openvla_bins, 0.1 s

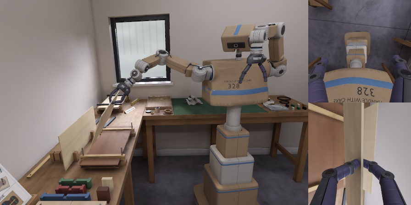R -274 -5 1272, -67 74 0, -73 -66 -17, 0, tips 0 -7 144, 0 8 147. L 561 -126 1099, 5 96 29, -99 7 -8, 126, tips 0 75 146, 0 -74 147. Base. Camera 688, -5 -96 -29

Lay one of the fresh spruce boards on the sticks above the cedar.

130 142 131 129 124 139 0 128 127 129 128 127 127 128 128 128 128 128 128 255 128 128 128 128 128 128 128 128 128
